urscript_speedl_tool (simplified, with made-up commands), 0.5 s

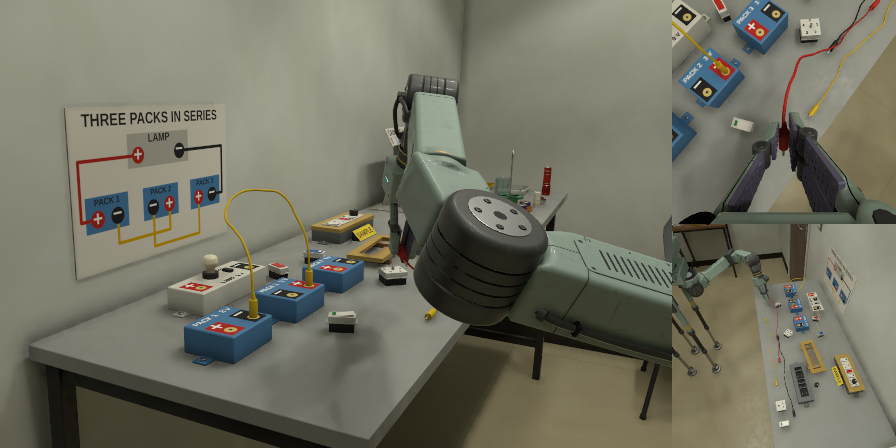R 111 239 974, -8 92 40, 98 -1 20, 11. Base. Camera 388, 0 21 98, 100 -2 0

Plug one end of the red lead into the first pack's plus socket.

speedl(in_tool([-0.048, -0.120, -0.064, 0.45, 0.61, -0.69]), a=5)
rq_move(255)
set_base([0.000, 0.000, 0.000])
